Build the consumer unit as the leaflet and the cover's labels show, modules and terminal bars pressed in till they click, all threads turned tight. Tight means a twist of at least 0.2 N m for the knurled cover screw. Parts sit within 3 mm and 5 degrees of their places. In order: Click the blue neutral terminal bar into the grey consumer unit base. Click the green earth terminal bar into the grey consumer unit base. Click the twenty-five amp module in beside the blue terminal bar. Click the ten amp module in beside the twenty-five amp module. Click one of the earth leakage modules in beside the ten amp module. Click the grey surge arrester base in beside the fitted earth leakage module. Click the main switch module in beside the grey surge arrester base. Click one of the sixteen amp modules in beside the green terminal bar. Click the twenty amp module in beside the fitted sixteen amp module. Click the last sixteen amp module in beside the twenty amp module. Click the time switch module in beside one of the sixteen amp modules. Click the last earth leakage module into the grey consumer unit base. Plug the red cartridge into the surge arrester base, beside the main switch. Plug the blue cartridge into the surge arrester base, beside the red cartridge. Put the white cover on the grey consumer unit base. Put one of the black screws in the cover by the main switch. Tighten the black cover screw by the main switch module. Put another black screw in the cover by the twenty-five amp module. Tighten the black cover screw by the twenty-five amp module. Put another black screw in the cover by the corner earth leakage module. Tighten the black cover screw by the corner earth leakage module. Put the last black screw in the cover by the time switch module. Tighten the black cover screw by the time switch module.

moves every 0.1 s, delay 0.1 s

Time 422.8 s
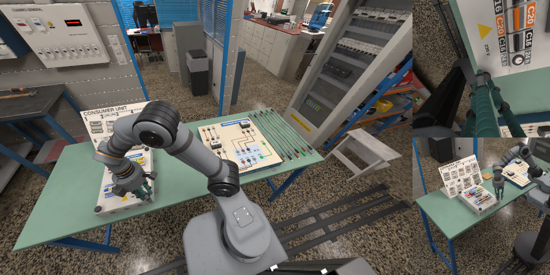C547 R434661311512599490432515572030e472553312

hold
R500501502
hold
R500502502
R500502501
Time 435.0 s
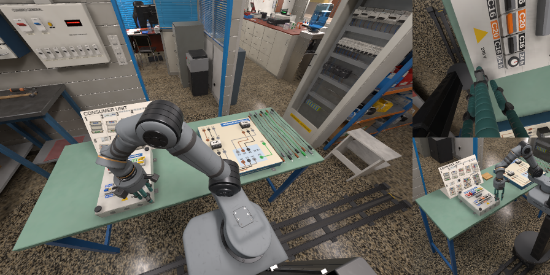C547 R432662313502600500430502572046e476550310

R499500501500455500500
R500500500500452499500
R500500500500452500500
R500500500499452500500
R500500500499452500500
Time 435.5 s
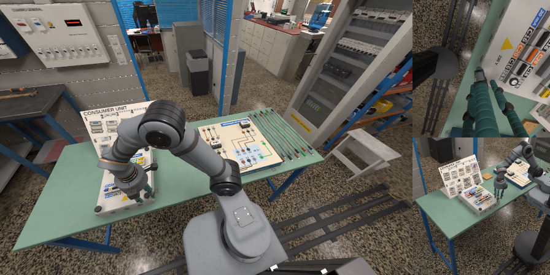C547 R432662313501600501400501496046e476550310

R500500500500452500500
R500500500500451500500
R500500500500452500465
R500500500500466500500
R500500500500485500500
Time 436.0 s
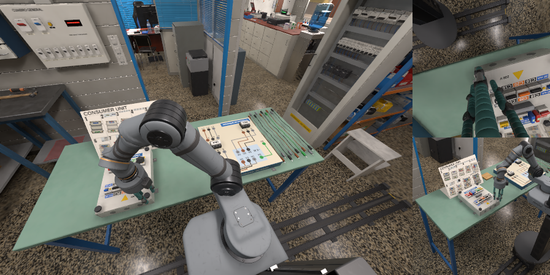C547 R432662313500600500438500421043e477551310

hold
R500500500500500500500
hold
hold
hold
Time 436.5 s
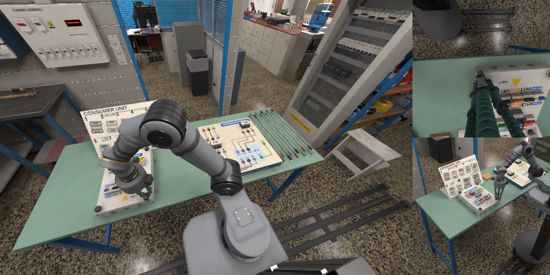C547 R432662313500600500444500417025e477551310

hold
hold
R500500500500506500500
R500501500500526500500
R500501500500544500500
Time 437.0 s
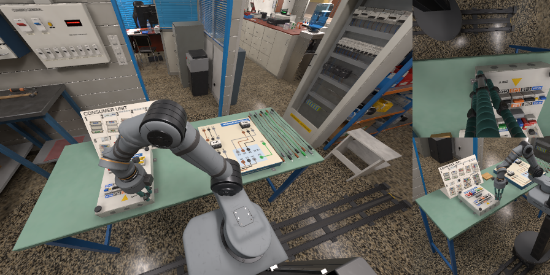C547 R432662313500600500437500422024e477551310

R500502500500551500500
R500502500500552500500
R500501500500553500500
R500501500500553500500
R500501500500553500500
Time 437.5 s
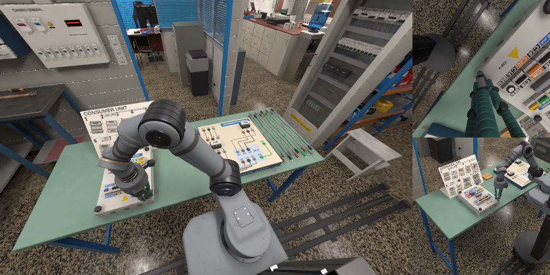C547 R432662313501600500400501505024e476550310

R500501500500553501500
R500501500500553501500
R500501500500553500500
R500501500500553500500
R500501500500553501500
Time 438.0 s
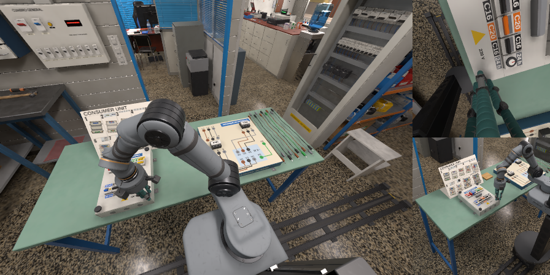C547 R432662313501600500449500586024e476550310

R500501500500552501500
R500501500500553500500
R500501500500553501500
R500501500500553501500
R500501500500553500500
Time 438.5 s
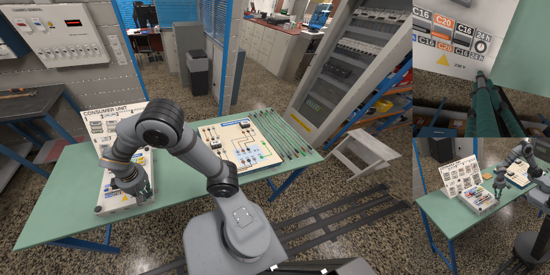C547 R432662313500600500542500591024e475549309

R500501500500552500500
R500501500501552500500
R500501500501553500500
R500501500501553500500
R500501500501552500500
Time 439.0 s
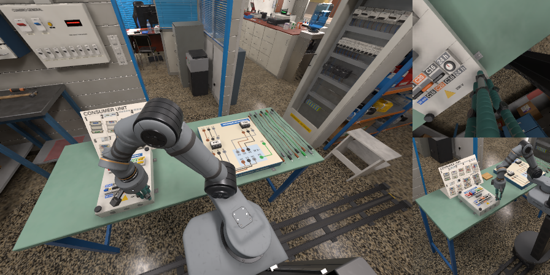C547 R432662313501600500597499526024e475549309

R500501500501552500500
R500501500501553500500
R500501500501553500500
R500501500501553500500
R500501500501552500500
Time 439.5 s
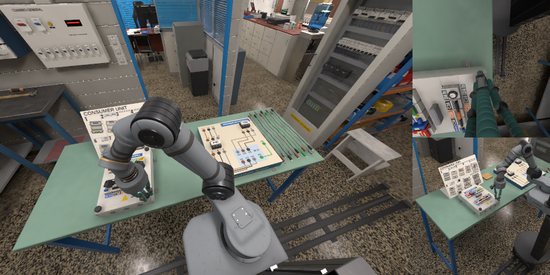C547 R432662313501600500569500427024e474548308

R500501500501553500500
R500501500501551500511
R500501500501535500500
hold
R500500501500503500500
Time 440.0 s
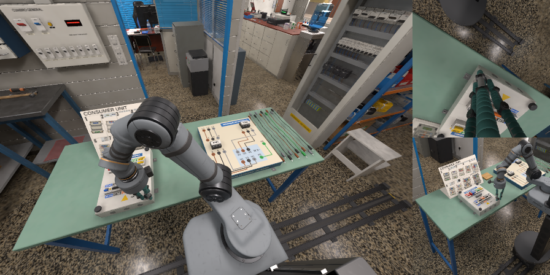C547 R432663313501600500496500400033e473547307

R500499501500499500500
R500499501500483500500
R499499500500462500500
R500499500500451500500
R500500499500448500500
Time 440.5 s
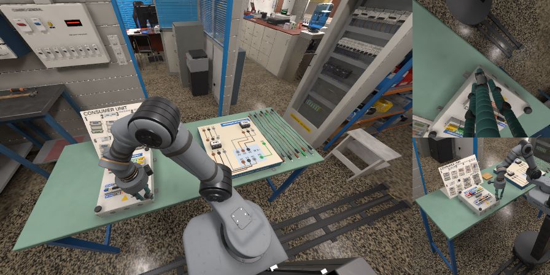C547 R432662313501600501531500405035e474547308

R500500500500449500500
R500500500500449499500
R500500500500449499500
R500500500500449500500
R500500500499449500500
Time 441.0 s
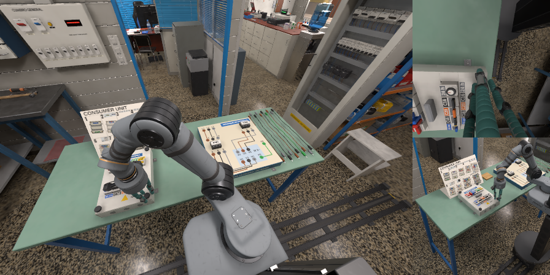C547 R432662313501600501595499470035e474548308

R500500500499449500500
R500500500500449500500
R500500500500448500500
R500500500500448500500
R500500500500448500500
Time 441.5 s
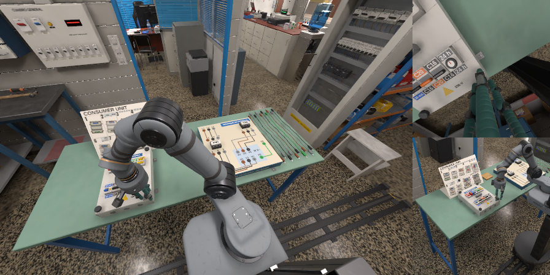C547 R432662313500600501580499560035e475549309

R500500500500449500500
R500500500500449499500
R500500500500449499500
R500500500500448500500
R500500500500448500500
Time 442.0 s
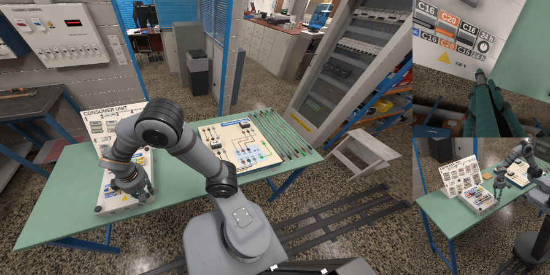C547 R432662313500600501507499600035e475549309

R500500500500449500500
R500500500500449499500
R500500500500449499500
R500500500500449500500
R500500500500449500500
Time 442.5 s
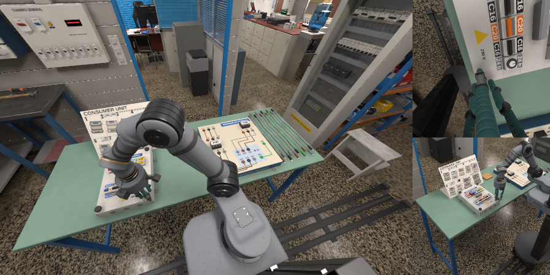C547 R432662313500600500417500556035e476549310

R500500500500449500500
R500500500500449499500
R500500500500449499500
R500500500500449500500
R500500500500449500500
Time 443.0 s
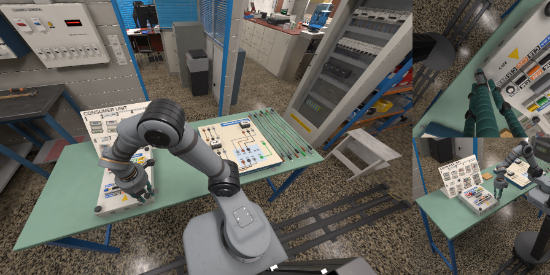C547 R432662313501600500406501465035e476550310

R500500500500449500500
R500500500500452500476
R500500500500469500500
R500500500500489500500
hold
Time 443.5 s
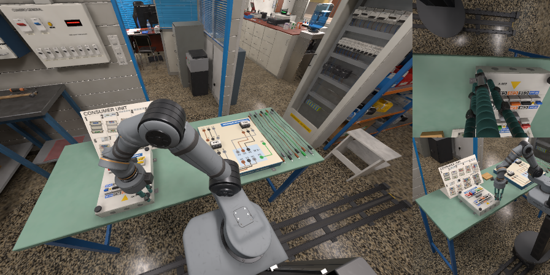C547 R432662313501600500454501411028e476550310

hold
hold
R500501500
hold
R500502500
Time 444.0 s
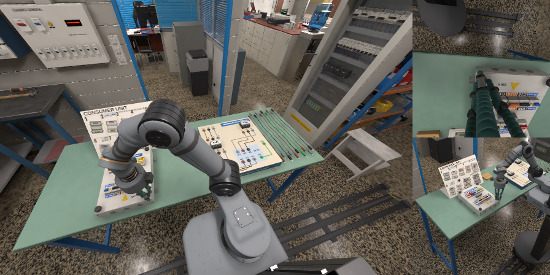C547 R432662313501600500455501411024e476550310

hold
R500501500
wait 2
R500501500500522500500
R500501500500544500500
R500501500500553500500
R500501500500554500500
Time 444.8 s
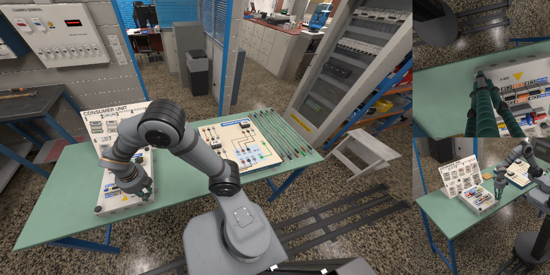C547 R432662313501600500417501444024e476550310

R500501500500554500500
R500501500500554500500
R500501500500554500500
R500501500500555500500
R500501500500554500500
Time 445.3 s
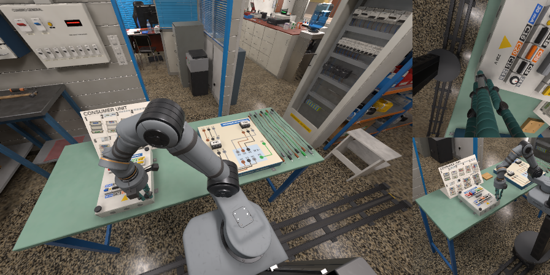C547 R432662313501600500408501539024e476549310

R500501500500554500500
R500501500500554500500
R500501500500554500500
R500501500500554500500
R500501500501553500500
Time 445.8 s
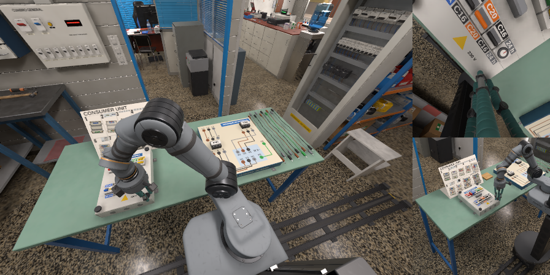C547 R432662313500600500483500598024e475549309

R500501501501554500500
R500501501500554500500
R500501501500554500500
R500501501500554500500
R500501501501554500500
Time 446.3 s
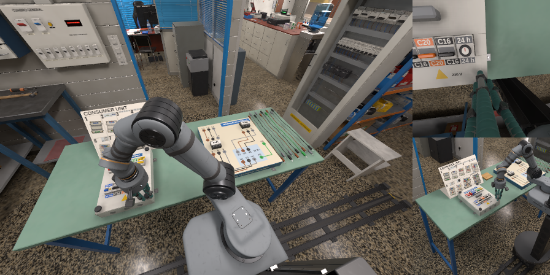C547 R432662313501600500566500575024e474548309

R500501501501553500500
R500501501501554500500
R500501501501554500500
R500501501501553500500
R500501501501553500500
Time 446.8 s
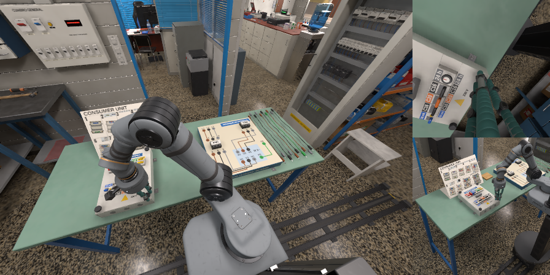C547 R432662313501600500597499476024e473547308

R500501501501554500500
R500501500501554500500
R500501500501554500500e500500499
R500501500501554500500
R500501500501553500500
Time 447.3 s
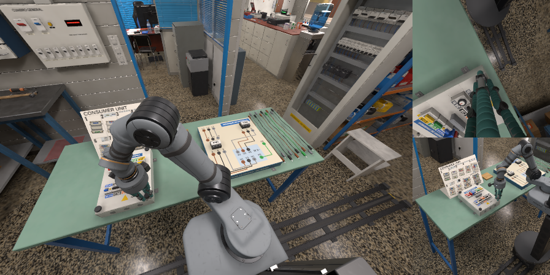C547 R432662313500600500532500405024e473547307

R500501500501550500511
R500501500500532500500
hold
hold
R500499500501496500500
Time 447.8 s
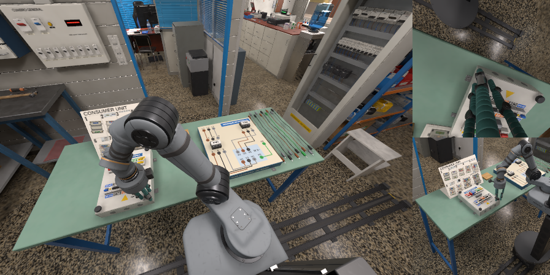C547 R432663313500600500485500401035e472547307

R500499500501477500500
R500500500500456499500
R500500501500445499500
R500500500500443500500
R500500500500443500500
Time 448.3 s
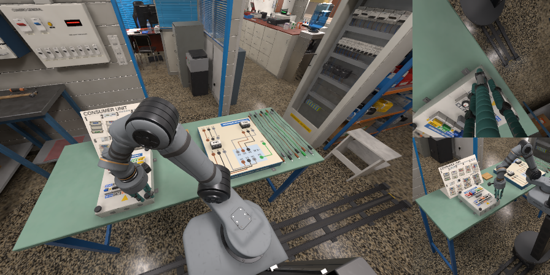C547 R432662313501600501556500417035e473547307

R500500500500444500500
R500500500499444500500
R500500500499443500500
R500500500500443500500
R500500500500443500500
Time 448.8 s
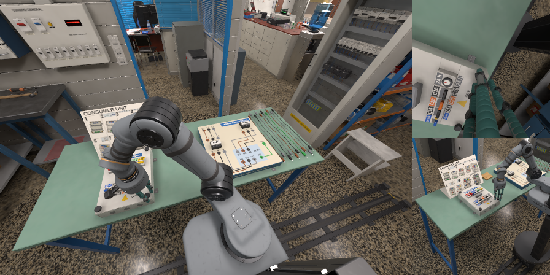C547 R432662313500600501600500507035e474548308

R500500500500444499500
R500500500500444499500
R500500500500443500500
R500500500500444500500
R500500500500444500500
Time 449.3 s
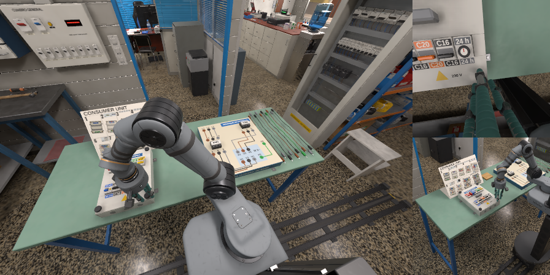C547 R432662313500600501544499590035e475548309

R500500500500443499500
R500500500500443499500
R500500500499443500500
R500500500499444500500
R500500500500444500500
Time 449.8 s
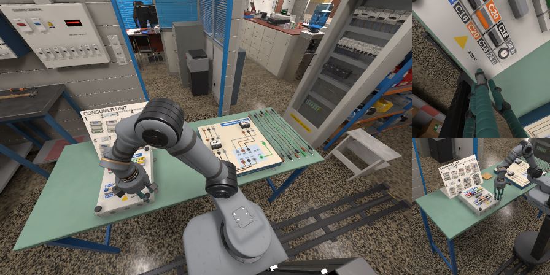C547 R432662313500600500453500588035e475549309

R500500500500443500500
R500500500500444499500
R500500500500444499500
R500500500500443500500
R500500500500443500500
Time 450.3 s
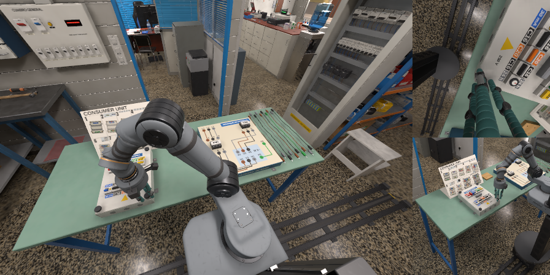C547 R432662313501600500400501493035e476550310

R500500500500443500500
R500501500500444500500
R500500500500447500500
R500500500500467500500
R500500500500488500500
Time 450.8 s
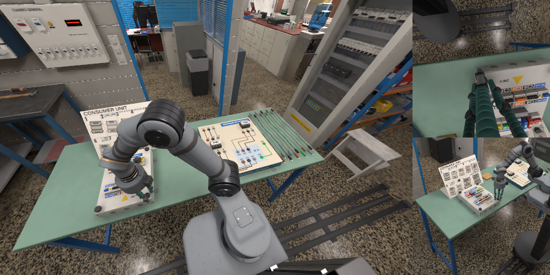C547 R432662313501600500445501417035e476550310

hold
R500500500500500500476
hold
hold
hold
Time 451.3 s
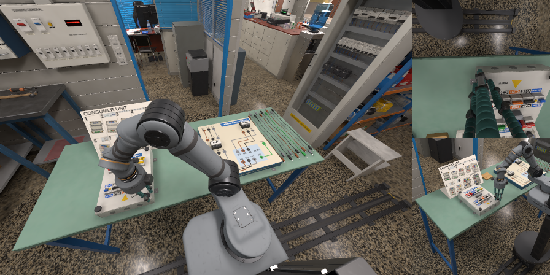C547 R432662313501600500446501416026e476550310

hold
hold
hold
hold
hold
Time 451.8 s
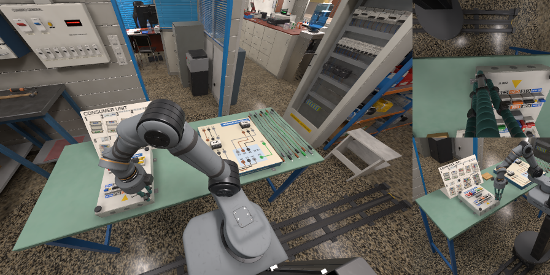C547 R432663313501600500446501416024e476550310

hold
R500500500500522500500
R500500500500544500500
R500500500500552500500
R500500500500553500500
R500500500500553500500
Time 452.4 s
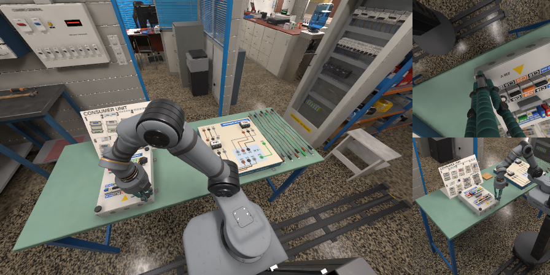C547 R432663313501600500408501461024e476550310

R500500500500553500500
R500500500500552500500
R500500500501553500500
R500500500501553500500
R500499500501552500500
